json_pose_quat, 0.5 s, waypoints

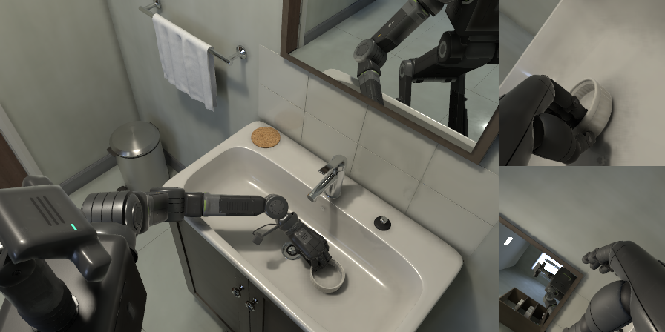R 423 -52 1248, 8 98 16, 99 -10 12, 96, tips 15 -12 123, 21 106 124, 4 106 125, -13 107 122, -28 104 102. L 478 351 729, 34 -12 -93, -62 72 -32, 1, tips 16 -35 124, 23 -51 125, 4 -52 124, -12 -58 121, -28 -49 109. Camera 299 -242 1876, -1 65 -76, 100 0 -1
{"right": {"position": [0.423, -0.052, 1.248], "rotation": [0.480, -0.448, -0.470, -0.589], "gripper": 0.096, "thumb": [0.015, -0.012, 0.123], "index": [0.021, 0.106, 0.124], "middle": [0.004, 0.106, 0.125], "ring": [-0.013, 0.107, 0.122], "little": [-0.028, 0.104, 0.102]}, "left": {"position": [0.478, 0.351, 0.729], "rotation": [0.137, -0.358, 0.916, -0.120], "gripper": 0.001, "thumb": [0.016, -0.035, 0.124], "index": [0.023, -0.051, 0.125], "middle": [0.004, -0.052, 0.124], "ring": [-0.012, -0.058, 0.121], "little": [-0.028, -0.049, 0.109]}}

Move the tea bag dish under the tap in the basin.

{"right": {"position": [0.422, -0.052, 1.248]}, "left": {"position": [0.451, 0.415, 0.752], "rotation": [0.159, -0.362, 0.912, -0.109], "gripper": 0.000, "thumb": [0.019, -0.060, 0.113], "index": [0.019, -0.034, 0.118], "middle": [0.005, -0.048, 0.122], "ring": [-0.013, -0.055, 0.120]}}
